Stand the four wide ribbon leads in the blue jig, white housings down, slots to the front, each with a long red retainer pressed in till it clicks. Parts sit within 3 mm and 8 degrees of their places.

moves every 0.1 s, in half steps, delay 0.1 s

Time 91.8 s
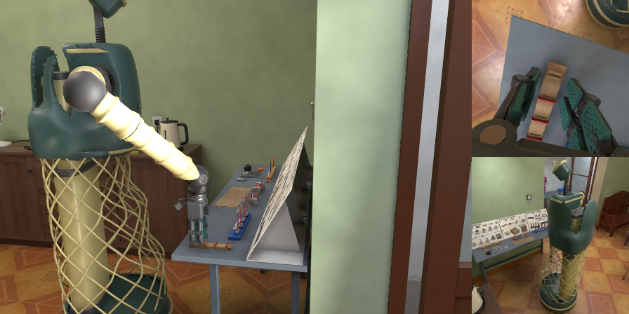C514 R464661591500600500522500597040e394521537

hold
hold
R501498503500500500480
hold
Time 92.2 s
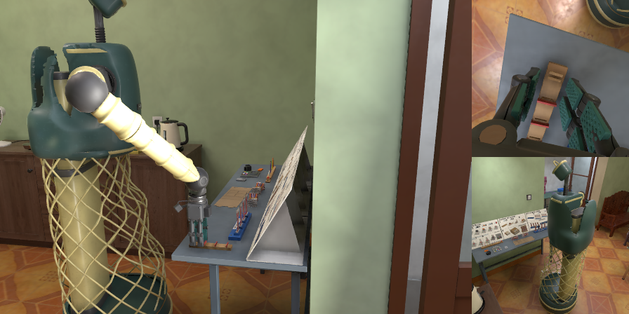C514 R464662591500600500522500598040e395521538

hold
hold
R500498500
R500492500
R501486503
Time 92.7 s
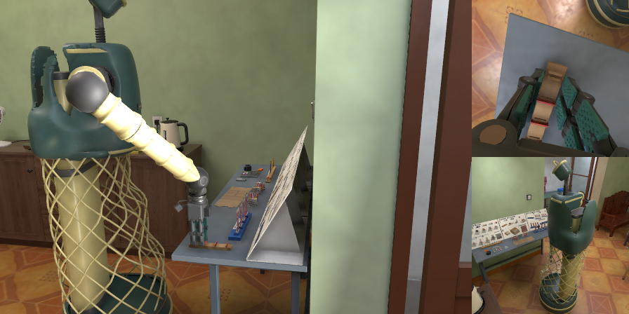C514 R464662591500600500522500598029e395521538

R505480515
R513476529
R526478550
R537482568
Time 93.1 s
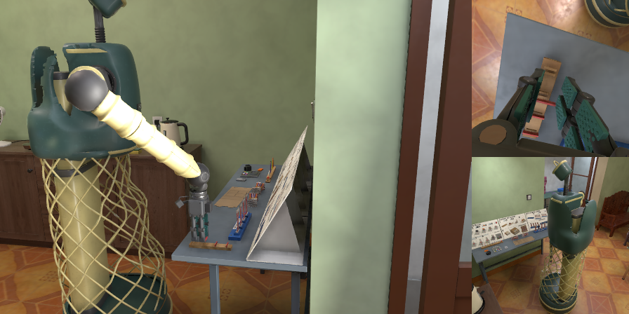C514 R466658594500600500522500598029e396520538

R544490584e578496532
R549494591
R547498593
R549496594
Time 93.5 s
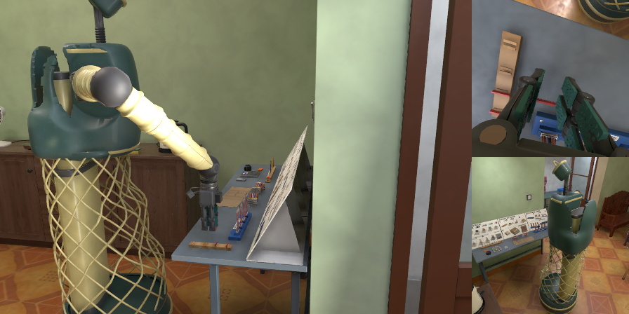C514 R475656611500600500522501597029e413519545

R549496594e586502555
R550498592e580506557
R548500579e567510551
R545502561e556510547
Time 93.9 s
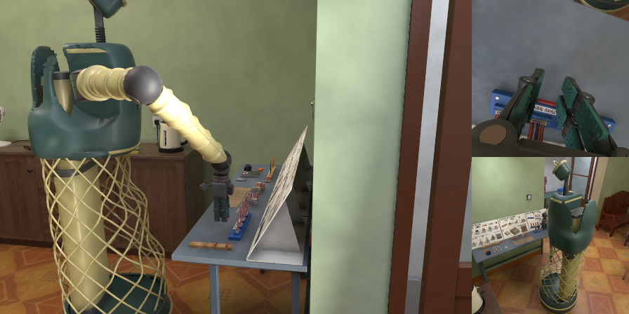C514 R486655632500600500522500597029e433519558

R540504538
R534506518
R522506506
R513504501
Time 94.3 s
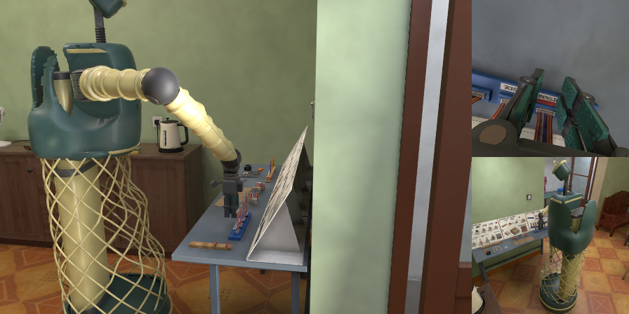C514 R496656641500600500522500597029e443520566

hold
hold
hold
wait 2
R504500500
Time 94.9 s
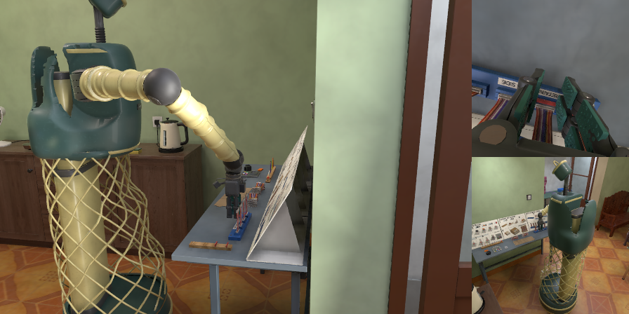C514 R497657641500600500522500597029e444521567

R509500501
R511500502
R512500500
R512500500
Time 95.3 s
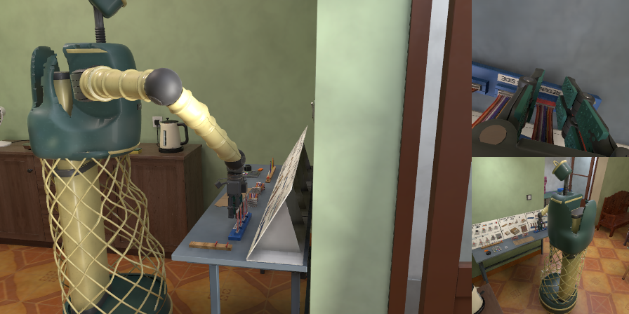C514 R499657641500600500522500597029e444521568

R509500501
R508502502
R504504500
R502506501
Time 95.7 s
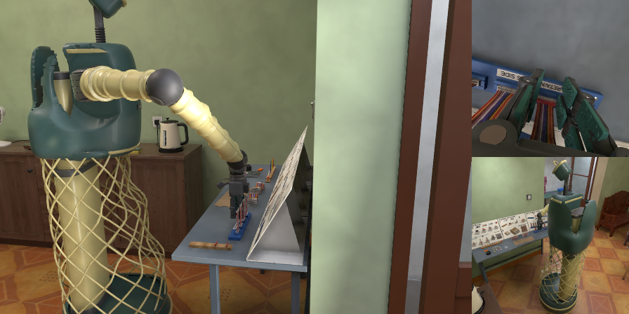C514 R501657641500600500522500597029e445521568

R499508502
R499508502
hold
hold
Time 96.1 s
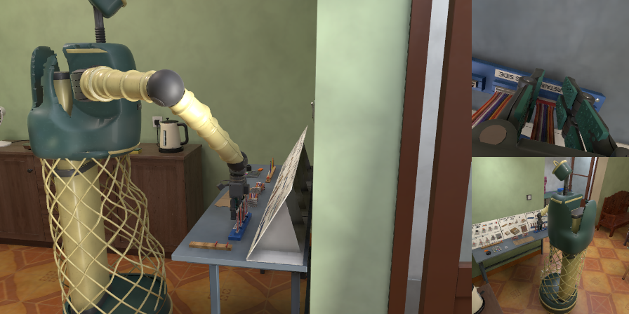C514 R501659641500600500522500597029e446522569

R500500500
R500500500500500500515
R500500500500502500507
hold
R499498502
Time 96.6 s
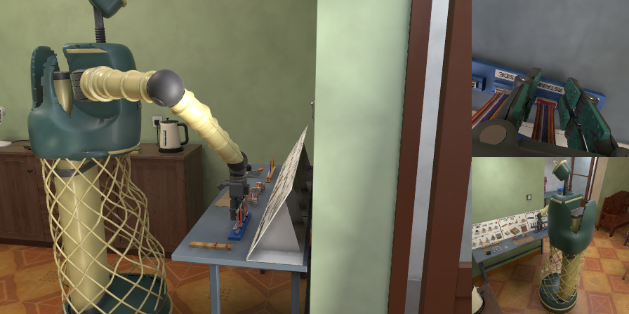C514 R501659641500600500523500597036e446522569

hold
R499494502
R497488501
hold
hold
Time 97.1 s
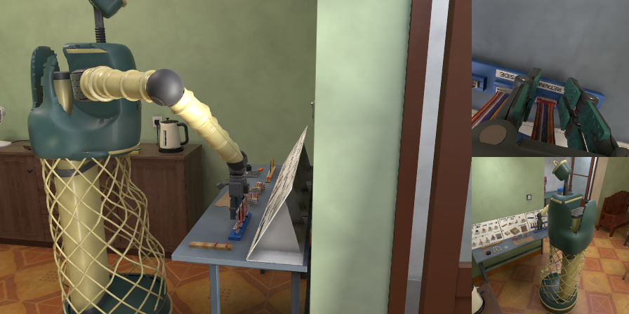C514 R501658641500600500523500597036e445521568

R501500503500500500486
hold
hold
hold
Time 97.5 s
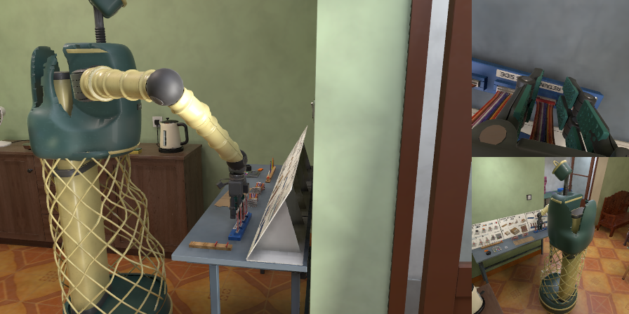C514 R501657641500600500523500597023e445521568

hold
R500502500
R501506498
R500506500
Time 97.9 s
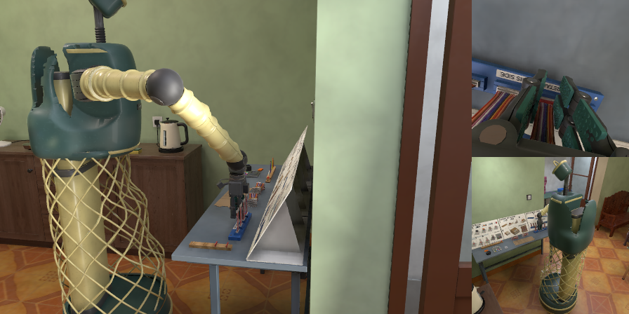C514 R501658641500600500523500597022e445521568

R500506500
hold
hold
R500500500
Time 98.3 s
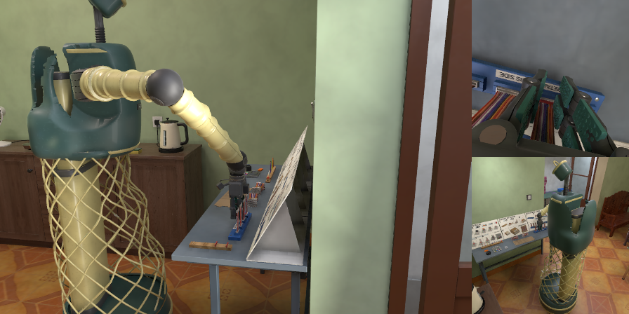C514 R501658641500600500523500597022e446522569

R499496502
R494492503
R486488501499500502518
R476486490
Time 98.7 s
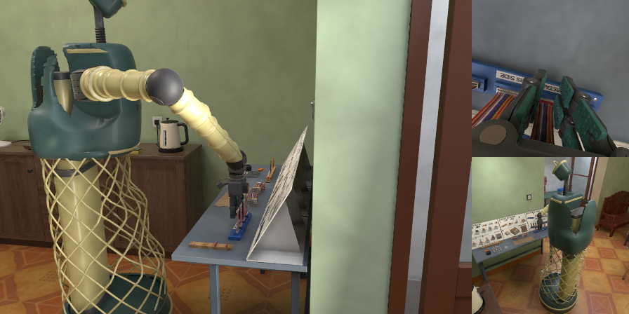C514 R500658641500600500523500597022e445521568

R468484476
R459486455e448494453
R458490433
R458496417
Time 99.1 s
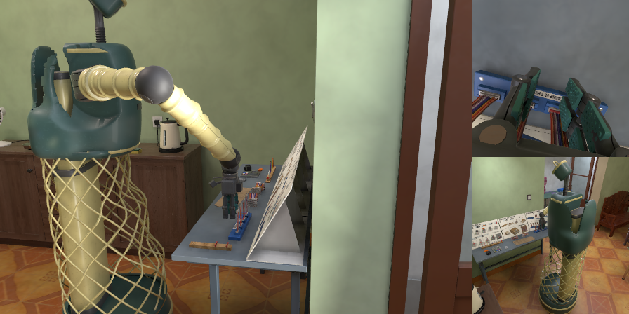C514 R494654636500600500523500597040e438519562

R462498410
R462502406500500500500
R464504407e418502450
R462508406e420510455
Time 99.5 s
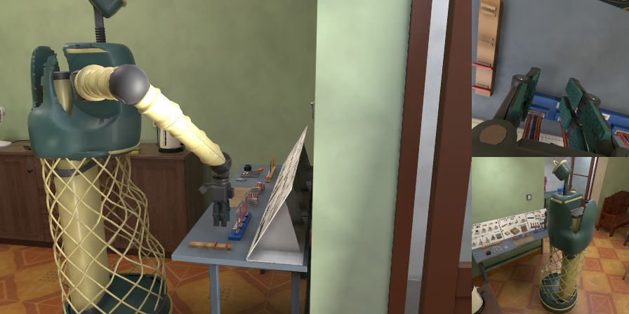C514 R484654613500600500523500597040e422517550

R466508408
R469508419500500500500
R473508435
R481504457
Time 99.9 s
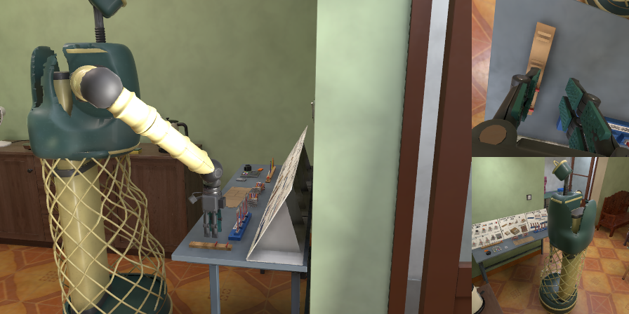C514 R477656594500600500523500597040e405519541

R490502473
R497502489
R499500497
hold
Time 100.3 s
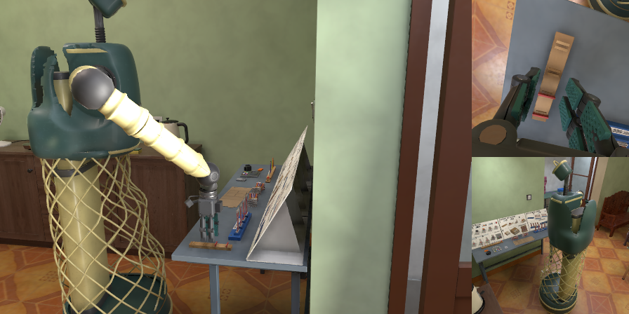C514 R475657589500600500523500597040e399519539

hold
hold
hold
R501498503
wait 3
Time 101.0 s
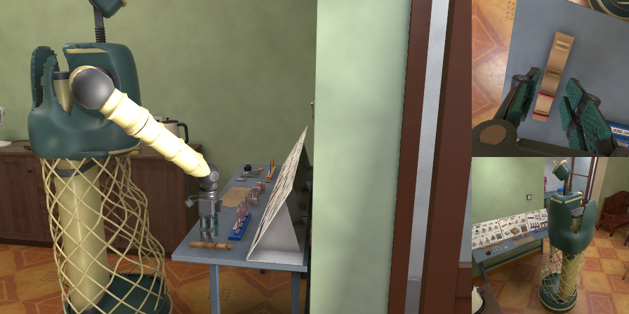C514 R475657589500600500523500597040e399519539

R501506503
R501512503500498500500
R500518500
R500520500
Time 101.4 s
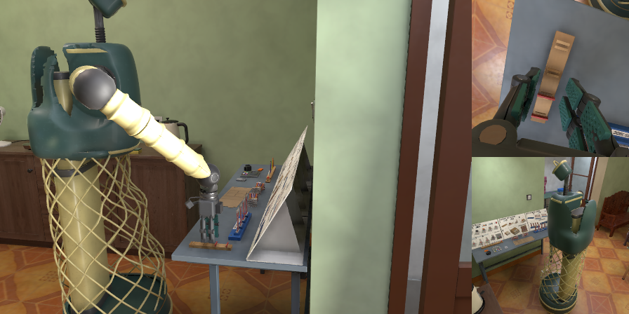C514 R475659589500600500522500598040e400520539

R499516502
R499508502498500499480
hold
hold
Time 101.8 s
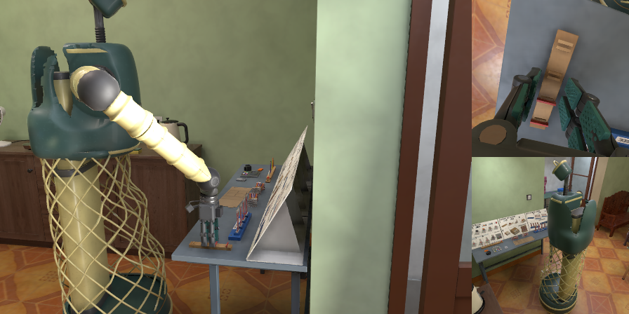C514 R475662589500600500522500598038e403521540

hold
hold
R501492503
R501484505
R505476519
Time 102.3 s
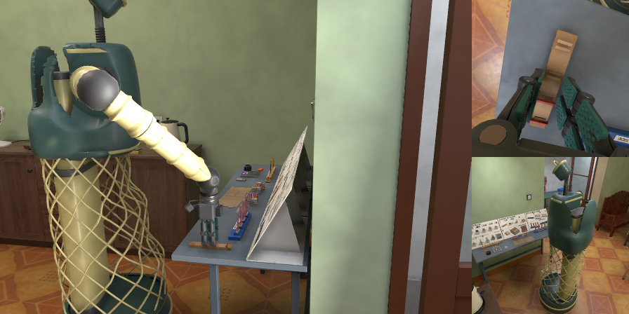C514 R475661589500600499522501598029e402520540

R513474538
R523478564e538494515
R530486587
R534492601
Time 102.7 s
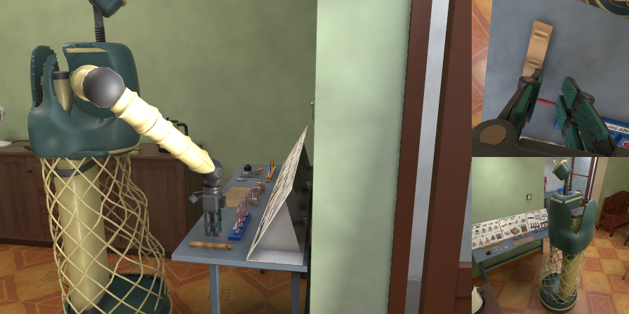C514 R479656600500600499522501598029e406519542

R536496605
R538498597
R538500581
R538504555e548508533
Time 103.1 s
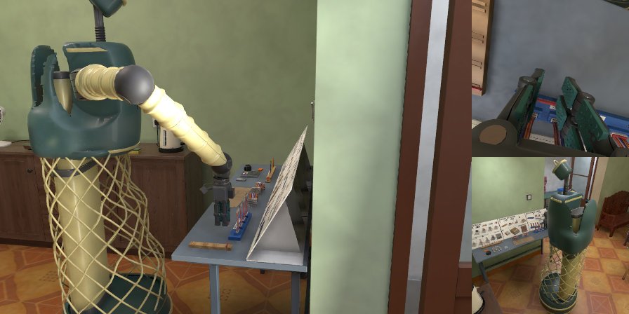C514 R487655621500600499522501598029e425518552

R534506529
R524506510
R515502502
R505502499
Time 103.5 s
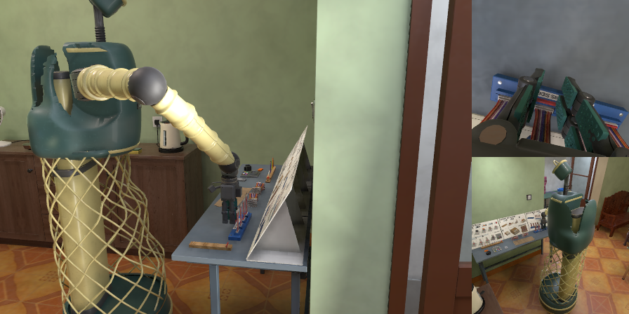C514 R493657627500600500522500598029e434519558

hold
hold
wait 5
R502498501
R507500500
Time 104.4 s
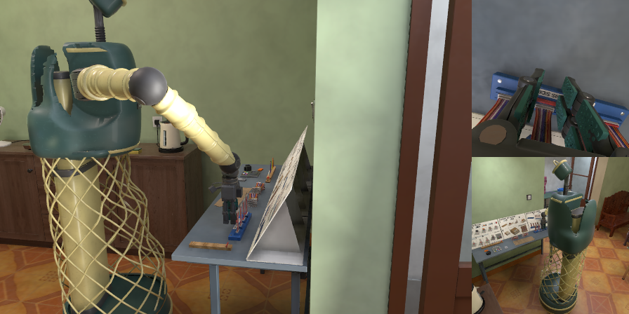C514 R494657627500600500522500598029e434520559

R510500499
R511500502
R511498502
R509500501
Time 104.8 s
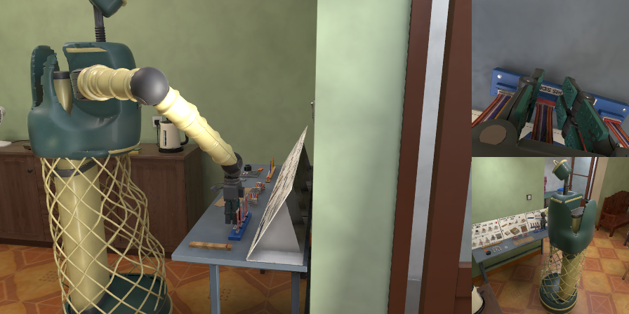C514 R496657627500600500522500598029e435520559

R509500501
R507502500
R503506499
R500508500
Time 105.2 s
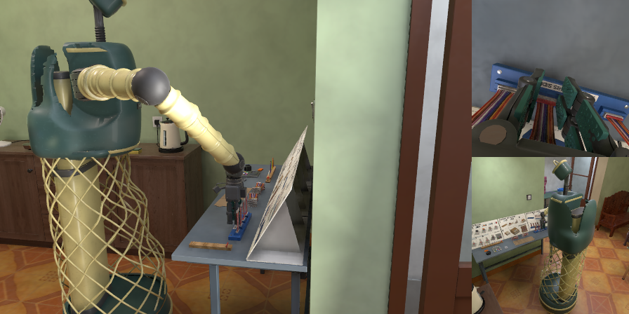C514 R498657626500600500522500598029e436520560

R499508502
R499506502
hold
hold
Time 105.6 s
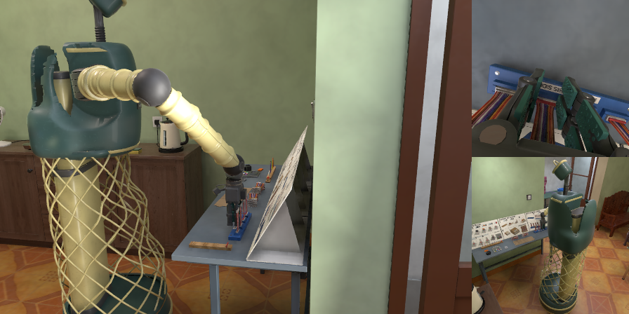C514 R498659626500600500522500598029e437521561

hold
R500500500502500501515
R500498500500500500507
hold
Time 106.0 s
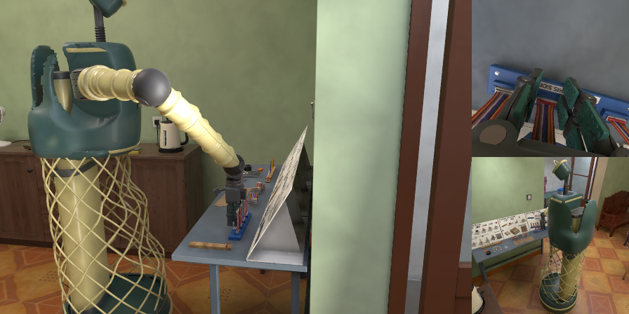C514 R498659626500600500522500598041e436521560

hold
hold
R498494503
R496490502
R497492501
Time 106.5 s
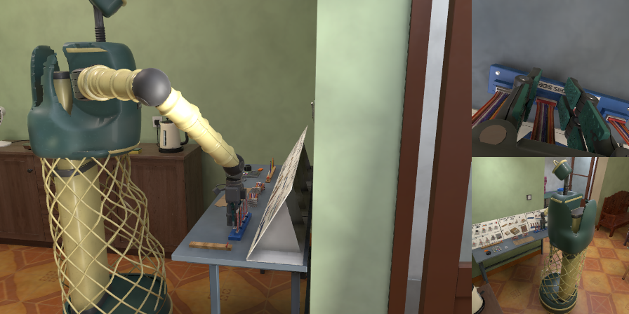C514 R498658626500600500522500598036e436520560

hold
R502498501500500500486
hold
hold
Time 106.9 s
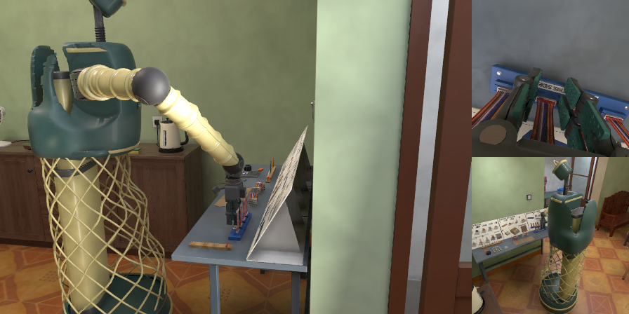C514 R497657626500600500522500598031e436520560

hold
R499500502
R499502502
R500506500
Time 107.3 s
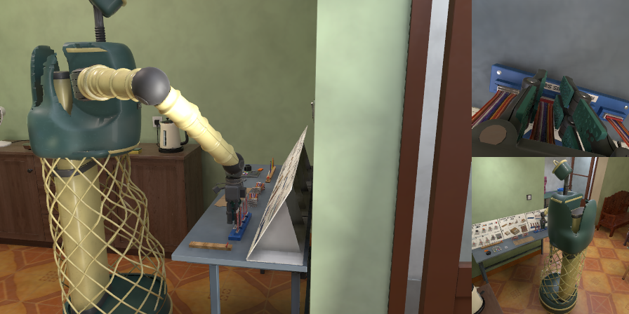C514 R497657626500600500522500598022e436520560

R500508500
R500506500
hold
hold
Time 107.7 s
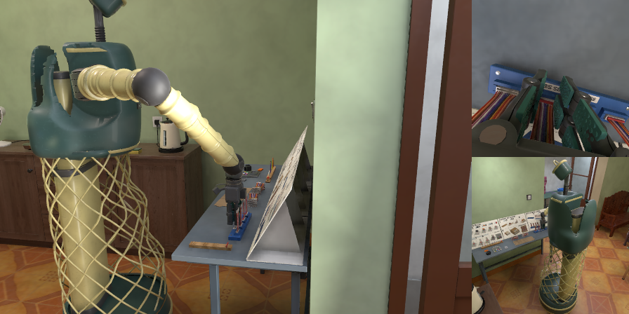C514 R498658626501600500522500598022e436520560

R500500500
R497494501
R492490502
R484486500500500500518
R476484486
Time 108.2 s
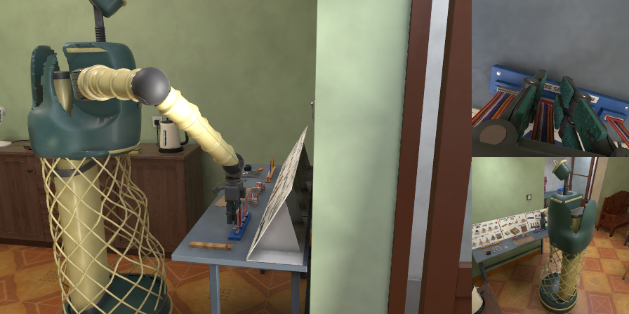C514 R497658626500600500522500598022e436520560

R469484466
R468488437e441494458
R472494414e425500449
R478500399502502501500e425504454
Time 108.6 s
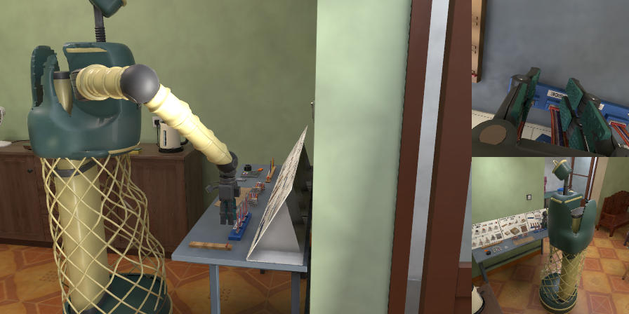C514 R491654618501600500522500598040e427518553

R481506394e432504462
R483512402e439508466
R487508416e448508474
R490508443
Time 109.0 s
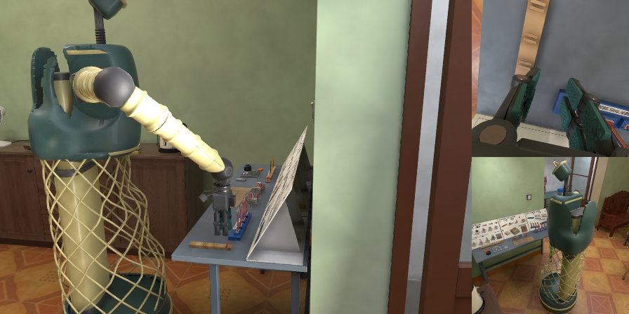C514 R486655596500600501523499597040e411519544

R494506466
R499498486
hold
hold
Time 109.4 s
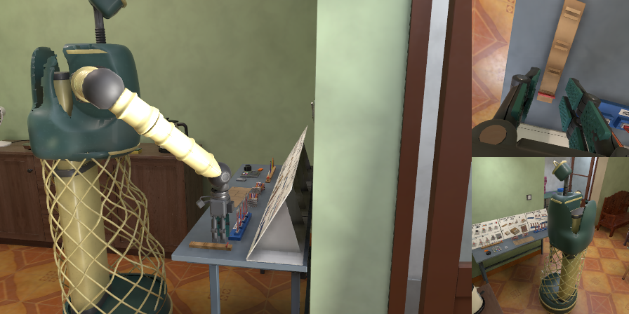C514 R485657586500600501523499597040e406520542

hold
R499506502e515490506
R499512502e515496506
R501518503498498499500
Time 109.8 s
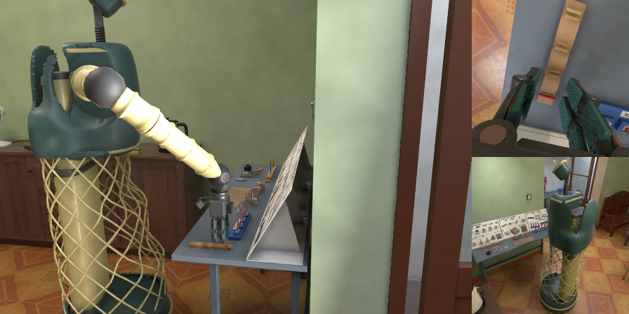C514 R485658586500600500523500597040e407519542

R499522502
R502514501
R500508500
hold
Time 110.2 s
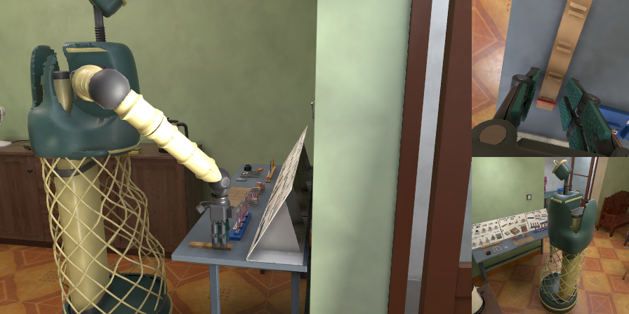C514 R485662586500600500522500598040e409520543

R499498502
R499498502500500500480
hold
hold
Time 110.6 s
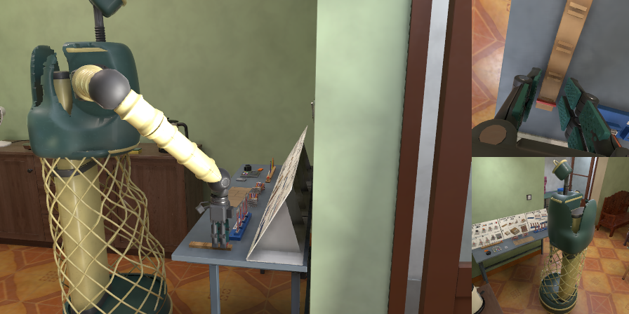C514 R485662587500600500522500598030e410520543

hold
R501498503
R501492503
R500484504
R496476519
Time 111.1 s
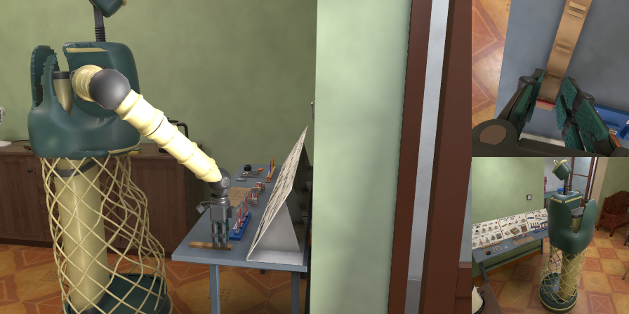C514 R485661587500600500522500598029e409520543

R492472537
R493476563
R497482584
R507492587
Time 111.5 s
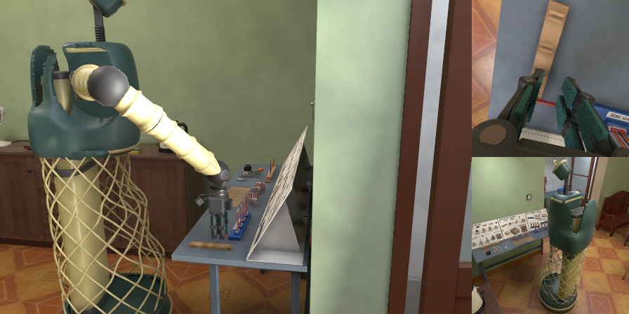C514 R484656595501600500522500598029e410518544

R516500579e556502531
R524506554e548510528
R528508528e533506519
R522506510
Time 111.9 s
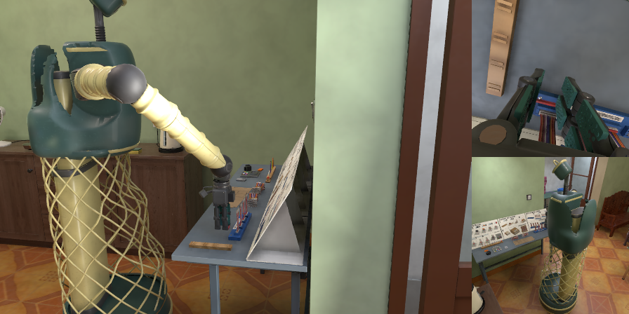C514 R487656611500600499522501598029e421517550

R514502504
R505502499500502500500
hold
hold
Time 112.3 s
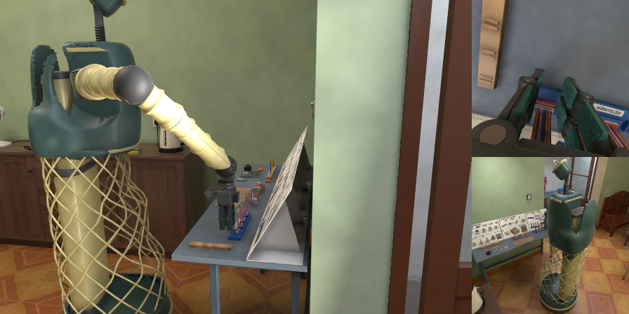C514 R490657612500600500522500598029e425518552

hold
R502500501
R506500501
R511500502
R512498500500498500500
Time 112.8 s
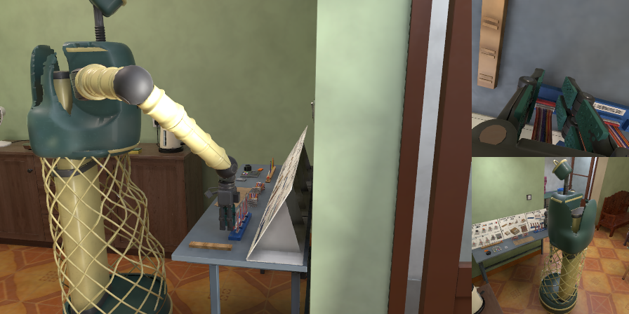C514 R491657612500600500523500597029e425518552

R512498500
R509500501
R507502500
R504504500
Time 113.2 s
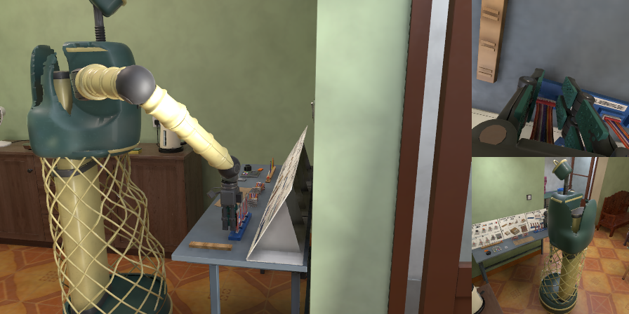C514 R493657612500600500522500598029e426518553

R502506501
R499506502
R499506502
hold
